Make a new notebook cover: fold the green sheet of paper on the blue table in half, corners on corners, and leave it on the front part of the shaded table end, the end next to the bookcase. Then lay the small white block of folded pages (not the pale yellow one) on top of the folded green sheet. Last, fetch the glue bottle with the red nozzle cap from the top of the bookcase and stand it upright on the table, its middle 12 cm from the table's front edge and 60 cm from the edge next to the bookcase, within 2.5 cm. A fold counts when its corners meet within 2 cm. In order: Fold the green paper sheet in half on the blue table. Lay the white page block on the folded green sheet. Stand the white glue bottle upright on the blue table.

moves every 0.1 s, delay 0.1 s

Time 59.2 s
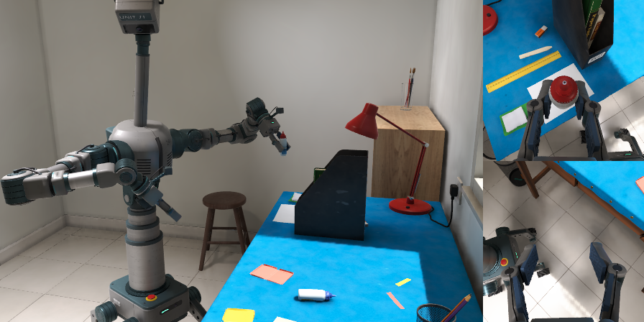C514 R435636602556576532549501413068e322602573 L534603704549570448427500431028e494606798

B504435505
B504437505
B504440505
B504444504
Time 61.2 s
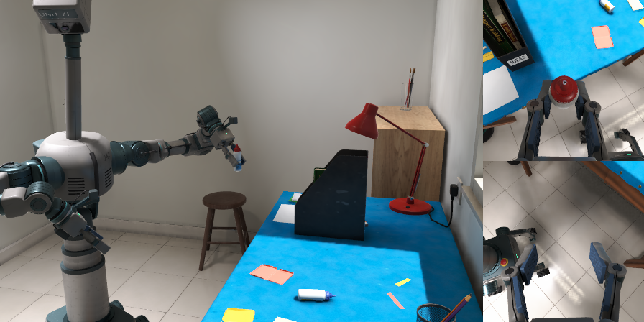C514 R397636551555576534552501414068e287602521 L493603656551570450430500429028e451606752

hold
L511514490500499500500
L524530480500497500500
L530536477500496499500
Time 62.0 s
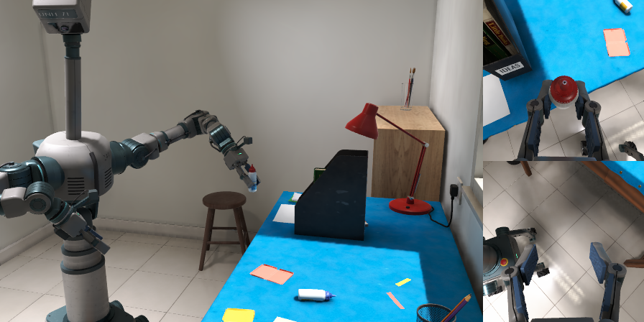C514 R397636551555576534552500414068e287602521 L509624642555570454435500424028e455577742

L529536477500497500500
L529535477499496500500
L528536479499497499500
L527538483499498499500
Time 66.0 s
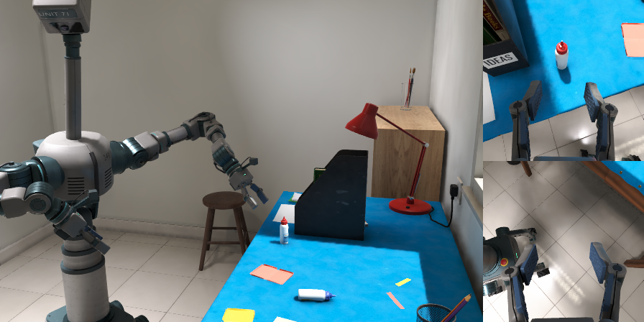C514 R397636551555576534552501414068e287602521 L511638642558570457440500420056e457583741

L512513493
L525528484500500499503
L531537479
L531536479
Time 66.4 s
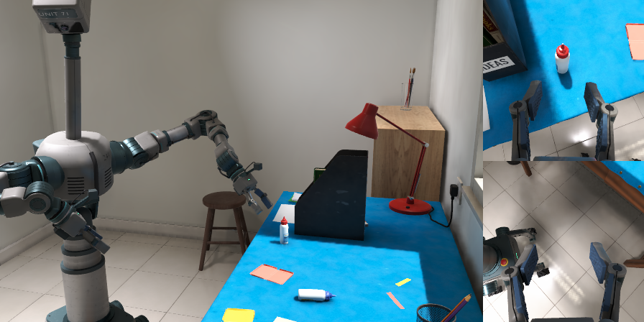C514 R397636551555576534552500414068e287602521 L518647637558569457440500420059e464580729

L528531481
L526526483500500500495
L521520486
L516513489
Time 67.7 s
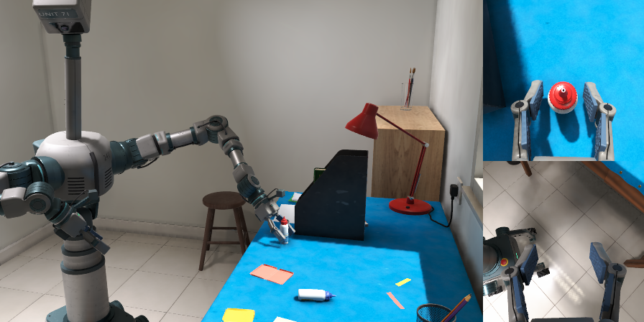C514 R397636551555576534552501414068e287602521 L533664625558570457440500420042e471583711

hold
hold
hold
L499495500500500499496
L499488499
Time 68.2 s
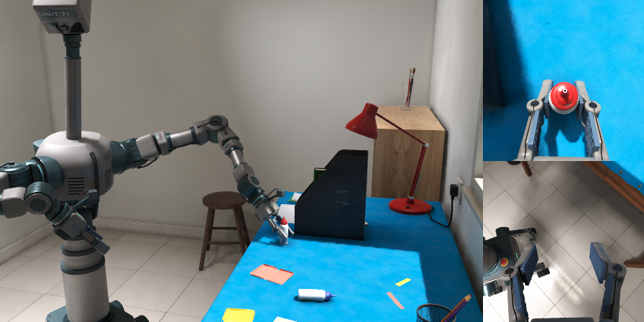C514 R397636551555576534552501414068e287602521 L533663625558569457440500420027e471583711

L499487495
L498494488
L498504488
L499509494
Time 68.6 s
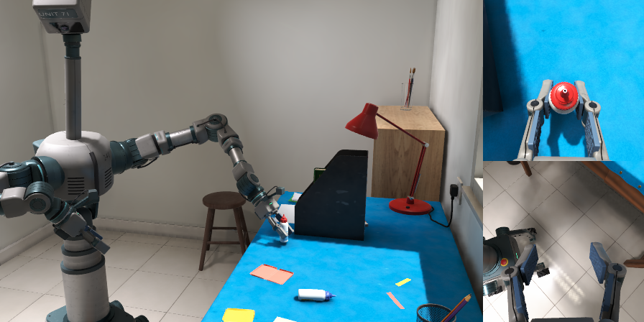C514 R397636551555576534552501414068e287602521 L533661621558569457440500420027e472582708

L499508499
hold
hold
L499500501
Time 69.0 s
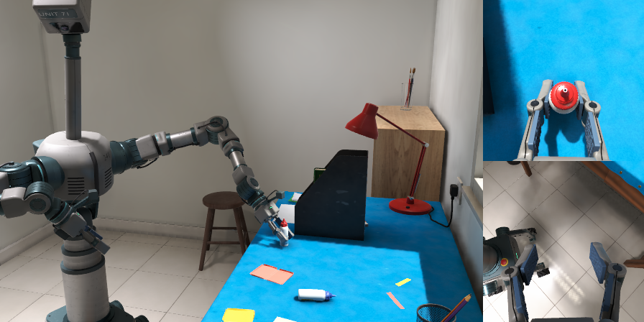C514 R397636551555576534552501414068e287602521 L533664621558569457440500420027e472584707

hold
L499500501500500500529
L499499501
L494494504
L486486509
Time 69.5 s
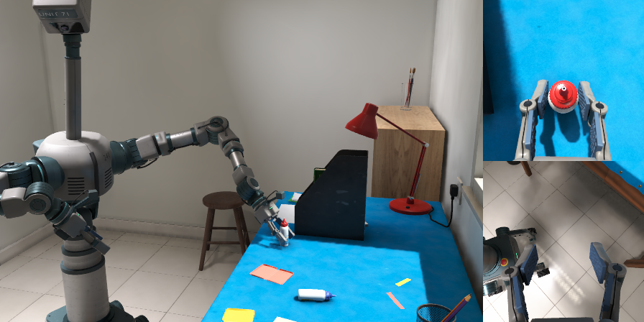C514 R397636551555576534552501414068e287602521 L532663621558569457440500420056e472583708

L480480513
L479478514
L478475515500500501500
L475469517e486487526
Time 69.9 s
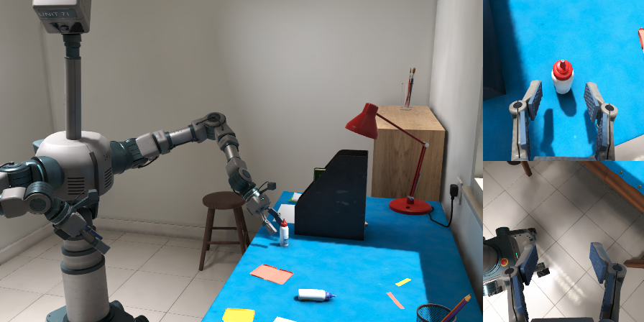C514 R397636551555576534552501414068e287602521 L524654627558569457440500420056e468580719

L474465517e484489529
L475465516e484492528
L478470514500500500500e486495523
L481474512e488499520
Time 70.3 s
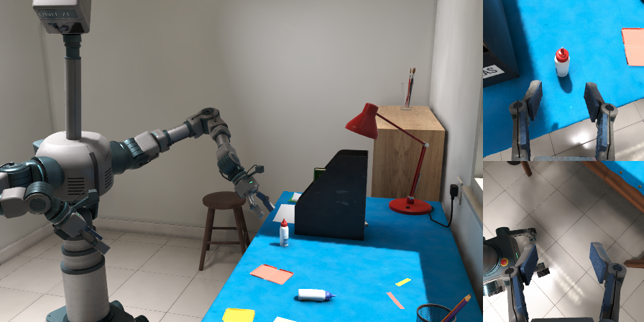C514 R397636551555576534552501414068e287602521 L514641635558569457440500420056e461577732

L487482509e493502512
L495491504e498499503
L499496501e500496499
hold
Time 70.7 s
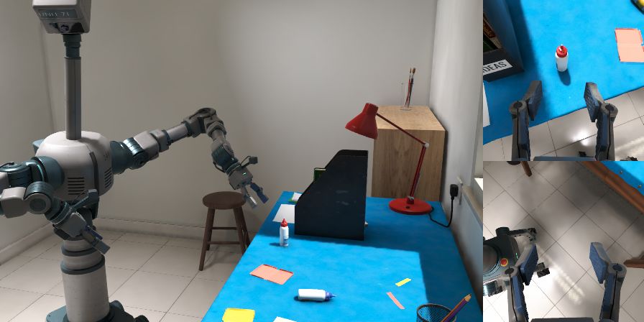C514 R397636551555576534552501414068e287602521 L511636637558569457440500420056e459578736

hold
hold
hold
hold
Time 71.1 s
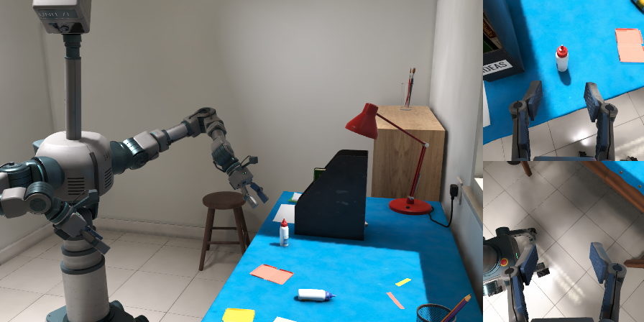C514 R397636551555576534552501414068e287602521 L511636637558569457440500420056e459578736

hold
hold
hold
hold
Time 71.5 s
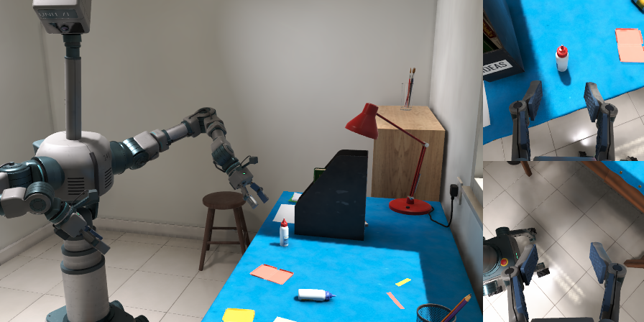C514 R397636551555576534552501414068e287602521 L511636637558569457440500420056e459578736

done
